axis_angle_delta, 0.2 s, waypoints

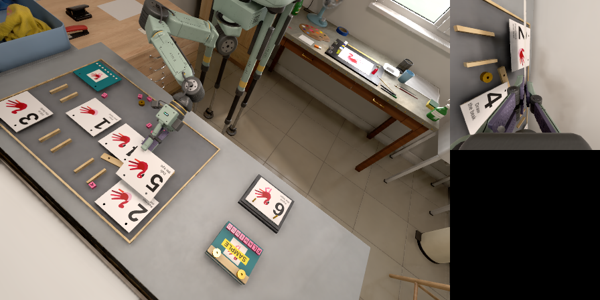R 893 168 903, 86 -1 -51, 51 0 86, 2. Base. Camera 1180 486 1554, -58 -14 -80, -56 79 26

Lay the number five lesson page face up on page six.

position: -2.8 4.9 0.1; rotation: 0.18 -0.98 0.00 1.4; gripper: 0.0
